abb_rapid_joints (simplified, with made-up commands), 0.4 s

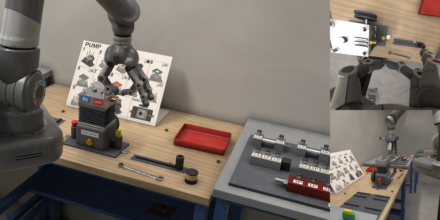R joints -47 5 -24 125 -14 59 49, 429 160 1020, 1 0 -100, 73 -68 1, 7, tips 0 -17 158, 30 100 174, 0 14 160, -30 101 173. Torso joints 747. Base. Camera -183 -1186 1596, 47 79 -39, 88 -47 9
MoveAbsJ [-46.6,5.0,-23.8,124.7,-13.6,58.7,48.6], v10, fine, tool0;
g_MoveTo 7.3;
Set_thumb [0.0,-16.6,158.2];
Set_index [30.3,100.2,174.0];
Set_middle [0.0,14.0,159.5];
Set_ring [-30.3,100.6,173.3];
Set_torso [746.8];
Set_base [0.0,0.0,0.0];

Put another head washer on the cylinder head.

MoveAbsJ [-51.4,3.2,-19.8,125.5,-14.9,60.3,62.6], v200, fine, tool0;
g_MoveTo 0.0;
Set_thumb [0.0,-13.9,155.9];
Set_index [30.3,100.7,173.7];
Set_middle [0.0,9.2,156.9];
Set_ring [-30.3,100.9,173.1];
